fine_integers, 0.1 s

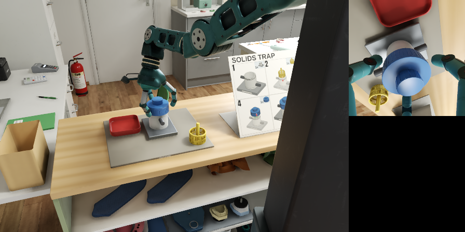R 483 337 974, 19 -13 -97, 83 -51 23, 93, tips 0 -54 152, 47 27 152, -47 27 152. Camera -411 241 1442, 86 3 -50, 3 -100 -2
48264,33716,97413,25603,14254,1611,9263,0,-5448,15193,4748,2741,15235,-4724,2727,15228

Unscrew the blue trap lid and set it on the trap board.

48269,33727,97401,25914,13716,1660,9266,0,-5464,15193,4791,2777,15232,-4667,2752,15227
